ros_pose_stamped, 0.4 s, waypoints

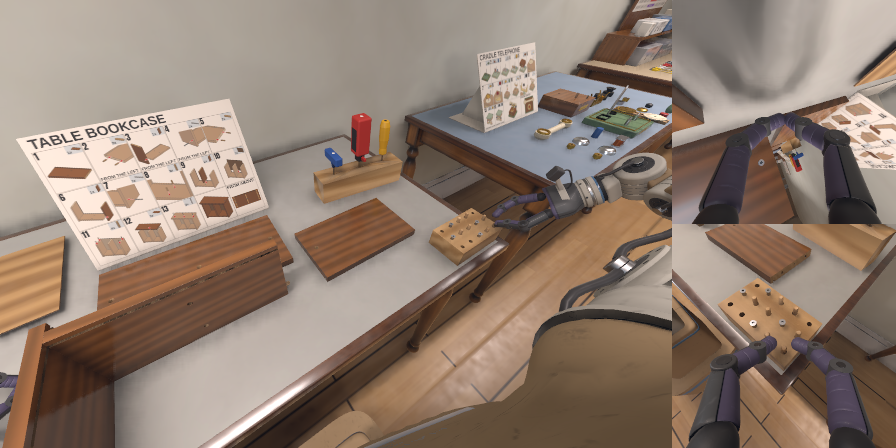R 284 -627 76, 57 51 -64, 67 -74 0, 16, tips 0 -16 146, 0 16 146. L 461 315 42, 38 -64 -67, 92 20 34, 0, tips 0 8 145, 0 -5 146. Base. Head -32 44. Camera 98 -45 508, 61 -38 -70, -53 -85 0
right_pose: {position: {x: 0.2840, y: -0.6266, z: 0.0757}, orientation: {x: -0.845, y: -0.326, z: -0.395, w: 0.152}}
right_gripper: {position: 0.0161}
right_thumb: {thumb_x: 0.0000, thumb_y: -0.0165, thumb_z: 0.1458}
right_index: {index_x: 0.0000, index_y: 0.0163, index_z: 0.1464}
left_pose: {position: {x: 0.4607, y: 0.3147, z: 0.0419}, orientation: {x: 0.624, y: 0.667, z: -0.112, w: 0.390}}
left_gripper: {position: 0.0000}
left_thumb: {thumb_x: 0.0000, thumb_y: 0.0081, thumb_z: 0.1447}
left_index: {index_x: 0.0000, index_y: -0.0055, index_z: 0.1462}
base: {forward: 0.0000, left: 0.0000, turn_left: 0.000}
head: {pan: -0.558, tilt: 0.767}

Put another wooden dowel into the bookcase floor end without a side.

right_pose: {position: {x: 0.2836, y: -0.6270, z: 0.0638}, orientation: {x: -0.848, y: -0.321, z: -0.394, w: 0.151}}
right_thumb: {thumb_x: 0.0000, thumb_y: -0.0161, thumb_z: 0.1459}
right_index: {index_x: 0.0000, index_y: 0.0167, index_z: 0.1467}
left_pose: {position: {x: 0.4603, y: 0.3147, z: 0.0422}, orientation: {x: 0.626, y: 0.664, z: -0.115, w: 0.393}}
left_thumb: {thumb_x: 0.0000, thumb_y: 0.0066, thumb_z: 0.1442}
left_index: {index_x: 0.0000, index_y: -0.0024, index_z: 0.1451}
base: {forward: 0.0002, left: -0.0001, turn_left: 0.001}
head: {pan: -0.546, tilt: 0.767}
